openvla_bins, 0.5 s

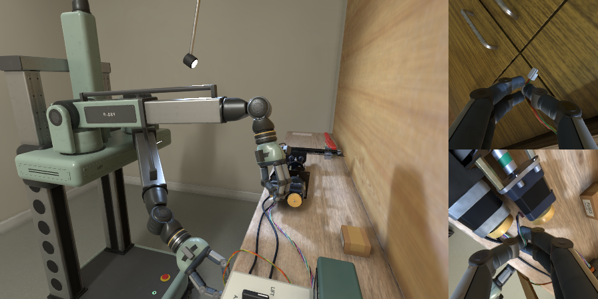R 147 126 686, 20 98 -3, 57 -14 -81, 0, tips 0 -2 144, 12 1 146, -12 2 145. L 3 332 595, 73 57 -38, 67 -71 23, 0, tips 0 9 146, 12 -6 148, -12 -4 147. Camera 1224, 0 -96 -27

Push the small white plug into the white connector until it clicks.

128 128 128 128 128 128 0 128 128 128 128 128 128 128 128 128 123 95 131 167 147 107 0 128 128 128 128 128 128 128 128 128
